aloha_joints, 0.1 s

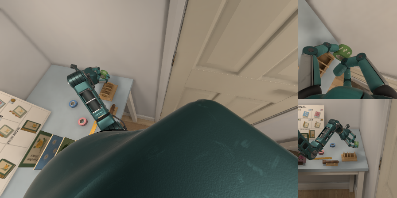R joints 10 25 96 -6 -82 94, 602 -210 131, 28 -78 -56, -61 -60 52, 41, tips 0 -33 145, -19 -11 99, -28 16 152. Torso joints 673. Base. Camera 76 -46 728, 32 -33 -89, -72 -69 0
[0.177, 0.436, 1.680, -0.098, -1.423, 1.645, 0.28, 0.000, -0.033, 0.145, -0.019, -0.011, 0.099, -0.028, 0.016, 0.152, 0.673, 0.000, 0.000, 0.000]

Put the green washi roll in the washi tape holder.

[0.157, 0.313, 1.768, -0.126, -1.308, 1.693, 0.18, 0.000, -0.028, 0.143, -0.018, -0.011, 0.099, -0.018, 0.010, 0.149, 0.673, 0.000, 0.000, 0.000]
